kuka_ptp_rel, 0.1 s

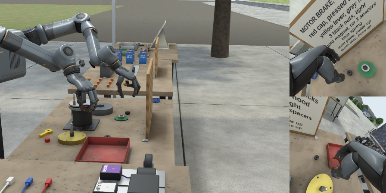R joints 110 57 -116 100 70 -53 91, 684 -153 152, 0 0 -100, 97 -25 0, 43, tips 16 16 124, 26 77 125, 6 75 125, -13 42 57. L joints 98 69 -111 106 59 -53 90, 664 239 110, 0 0 -100, -95 -30 0, 48, tips 17 -15 123, 27 -79 124, 6 -79 124, -13 -40 67. Torso joints 542. Base. Camera 1490 -1343 591, -40 87 -27, 91 42 1

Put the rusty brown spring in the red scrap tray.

R: PTP_REL {A1 -1.77, A2 -0.41, A3 0.17, A4 -3.76, A5 0.89, A6 1.73, A7 -3.10}
R: GRIP(28.6)
L: GRIP(48.6)
